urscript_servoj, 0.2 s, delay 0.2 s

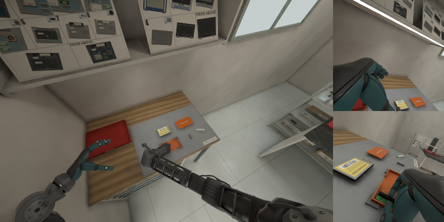R joints 15 -1 -41 74 -33 -101 129, 483 -128 9, 25 -9 -96, 3 -100 9, 9, tips 17 30 105, 17 64 108, 6 43 72, -10 40 64. L joints -1 4 10 129 58 -80 21, 458 136 340, 0 -84 -54, -99 8 -13, 96, tips 15 12 123, 21 -106 124, 4 -106 125, -13 -107 122. Torso joints 476. Base. Camera 227 -31 833, 55 -25 -80, -42 -91 0
servoj([0.2555, -0.0126, -0.7091, 1.2871, -0.5724, -1.7693, 2.2552]) # right
rq_move(232) # right
set_thumb([0.017, 0.030, 0.105]) # right
set_index([0.017, 0.064, 0.108]) # right
set_middle([0.006, 0.043, 0.072]) # right
set_ring([-0.010, 0.040, 0.064]) # right
servoj([-0.0192, 0.0672, 0.1820, 2.2492, 1.0134, -1.3973, 0.3623]) # left
rq_move(0) # left
set_thumb([0.015, 0.012, 0.123]) # left
set_index([0.021, -0.106, 0.124]) # left
set_middle([0.004, -0.106, 0.125]) # left
set_ring([-0.013, -0.107, 0.122]) # left
set_torso([0.476])
set_base([0.000, 0.000, 0.0000])

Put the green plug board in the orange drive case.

servoj([0.2565, -0.0138, -0.7083, 1.2838, -0.5730, -1.7707, 2.2546]) # right
rq_move(216) # right
set_thumb([0.017, 0.025, 0.106]) # right
set_index([0.016, 0.069, 0.109]) # right
servoj([-0.0185, 0.0674, 0.1821, 2.2497, 1.0134, -1.3979, 0.3631]) # left
